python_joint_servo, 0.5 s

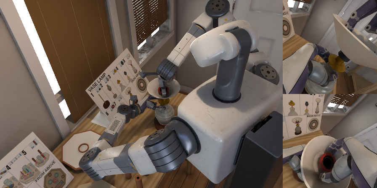R joints 114 22 -117 125 73 -91 138, 453 -97 259, 0 -1 -100, 81 -59 0, 65, tips 14 5 124, 24 85 125, 6 86 125, -10 41 60, -22 40 54. L joints 47 28 -75 86 132 -35 -7, 453 -93 158, -60 -73 -31, -77 64 0, 36, tips 15 -20 124, 24 -69 126, 6 -72 125, -10 -43 56, -22 -42 51. Torso joints 770. Base. Camera -247 485 1066, 62 -40 -67, -61 -79 -9
right.servo_j([1.988, 0.384, -2.040, 2.183, 1.272, -1.580, 2.403])
right.gripper.move(0.065)
right.move_thumb(0.014, 0.005, 0.124)
right.move_index(0.024, 0.085, 0.125)
right.move_middle(0.006, 0.086, 0.125)
right.move_ring(-0.010, 0.041, 0.060)
right.move_little(-0.022, 0.040, 0.054)
left.servo_j([0.828, 0.493, -1.304, 1.499, 2.298, -0.613, -0.118])
left.gripper.move(0.036)
left.move_thumb(0.015, -0.020, 0.124)
left.move_index(0.024, -0.069, 0.126)
left.move_middle(0.006, -0.072, 0.125)
left.move_ring(-0.010, -0.043, 0.056)
left.move_little(-0.022, -0.042, 0.051)
torso.move(0.770)
base.move(0.000, 0.000, 0.000)

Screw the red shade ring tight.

right.servo_j([2.098, 0.738, -2.201, 2.312, 0.995, -0.849, 1.333])
right.gripper.move(0.062)
right.move_thumb(0.015, 0.008, 0.124)
right.move_index(0.024, 0.086, 0.125)
right.move_middle(0.006, 0.085, 0.125)
right.move_ring(-0.010, 0.041, 0.065)
right.move_little(-0.022, 0.039, 0.058)
left.servo_j([0.830, 0.495, -1.307, 1.501, 2.297, -0.611, -0.111])
left.gripper.move(0.021)
left.move_thumb(0.021, -0.045, 0.118)
left.move_index(0.022, -0.057, 0.122)
left.move_middle(0.005, -0.059, 0.121)
left.move_little(-0.021, -0.041, 0.051)
